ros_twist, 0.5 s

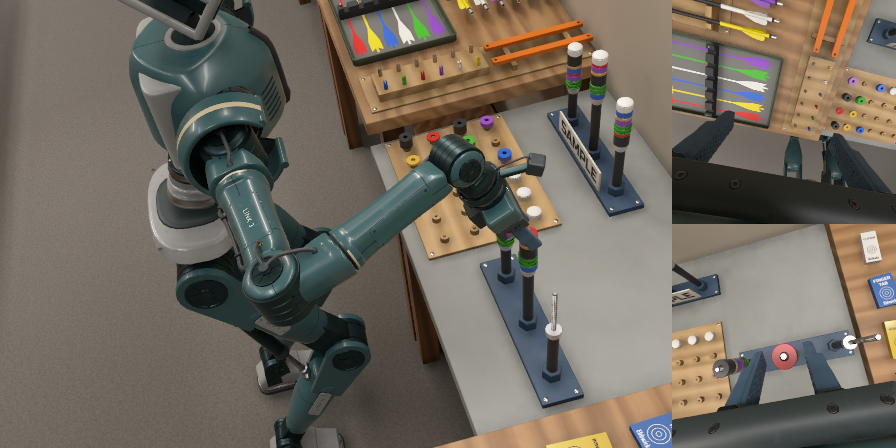R 460 -458 1034, 49 1 -87, 0 -100 -1, 44. L 507 303 1176, 0 0 -100, 0 -100 0, 110. Base. Camera 139 -1327 2049, 3 70 -72, 97 -20 -16

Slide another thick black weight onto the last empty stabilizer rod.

right_twist: {linear: {x: -0.053, y: 0.048, z: 0.032}, angular: {x: 0.00, y: 0.00, z: 0.00}}
right_gripper: {position: 0.044}
left_twist: {linear: {x: 0.000, y: 0.000, z: 0.000}, angular: {x: 0.00, y: 0.00, z: 0.00}}
left_gripper: {position: 0.110}
cmd_vel: {linear: {x: 0.000, y: 0.000}, angular: {z: 0.000}}
